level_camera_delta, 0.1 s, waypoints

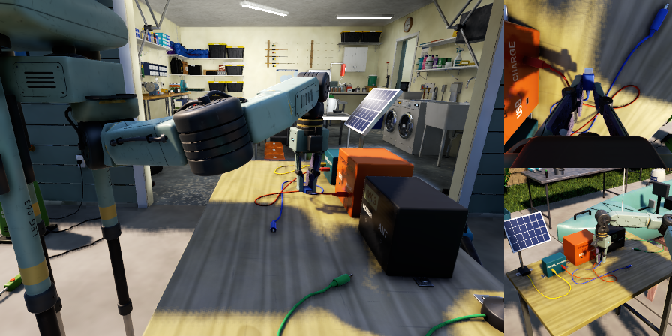R 143 254 685, 0 100 0, -98 0 -21, 17. Base. Camera 1118, 0 29 96, 100 -1 0

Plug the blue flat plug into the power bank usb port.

R513498523499447499491 B500500500
